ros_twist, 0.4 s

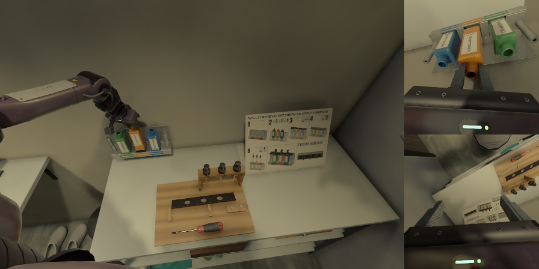R 413 -300 598, 0 0 -100, 0 100 0, 110. L 602 474 244, 34 2 -94, -6 100 0, 23. Base. Head 16 47. Camera 133 24 813, 65 19 -73, 28 -96 0

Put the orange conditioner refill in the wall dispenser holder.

right_twist: {linear: {x: 0.000, y: 0.000, z: 0.000}, angular: {x: 0.00, y: 0.00, z: 0.00}}
right_gripper: {position: 0.110}
left_twist: {linear: {x: 0.002, y: 0.002, z: -0.066}, angular: {x: 0.00, y: 0.00, z: 0.00}}
left_gripper: {position: 0.000}
cmd_vel: {linear: {x: 0.000, y: 0.000}, angular: {z: 0.000}}
head: {pan: 0.00, tilt: 0.00}
